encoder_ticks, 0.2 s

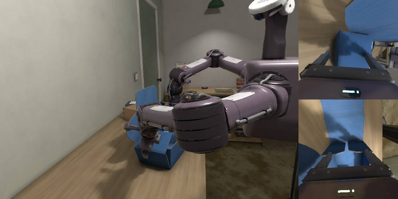R joints 111 34 -115 102 -67 17 69, 485 -118 113, 0 12 -99, -100 2 1, 105. L joints 95 69 -107 116 -35 8 -36, 502 139 121, 32 -62 -71, -2 -76 65, 110. Torso joints 938. Base. Camera 117 844 519, 46 -86 -23, -89 -46 -5
3305,2435,741,3204,1280,2238,2831,105,3123,2834,832,3367,1652,2143,1635,110,938,0,0,2048

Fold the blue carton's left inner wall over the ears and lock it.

3295,2432,733,3200,1287,2229,2828,105,3135,2798,835,3376,1617,2099,1657,70,937,0,0,2048
